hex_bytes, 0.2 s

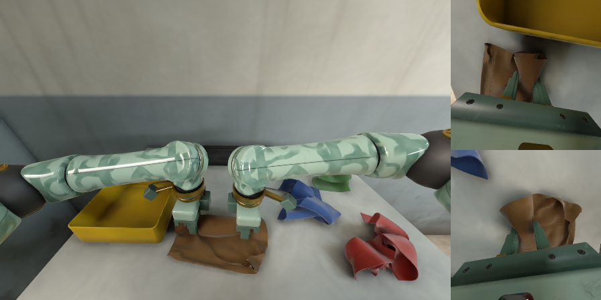R 51 386 233, 0 100 1, -8 1 -100, 30. L -82 386 244, 0 100 -1, 9 1 100, 28. Base. Head 0 32. Camera 1242, 0 52 85, 100 0 0

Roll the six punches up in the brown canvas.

8007FE7A6800800800C3B8018027A68037FE80ECA6800800800800800
